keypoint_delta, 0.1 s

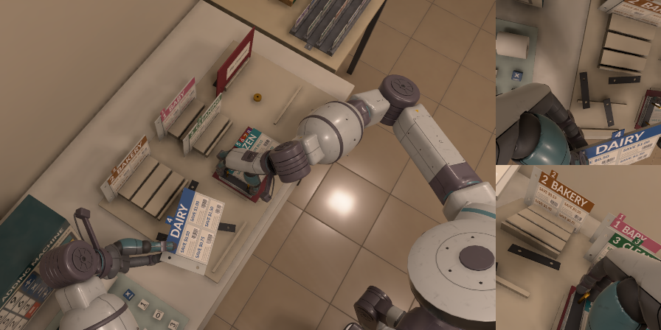R 90 1335 558, -1 100 -4, -82 1 57, 85, tips 22 7 154, 30 114 156, 6 112 155. L -86 1173 314, 94 23 24, 25 -97 -6, 0, tips 21 -48 153, 29 -68 154, 6 -69 154. Base. Camera 1386, 8 91 41, 100 -9 0

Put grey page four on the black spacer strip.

R500500501527498479473500517t500479497i500511499m500518499 L500500500500500500500500500t501488497i500508497m501503499 B500500500
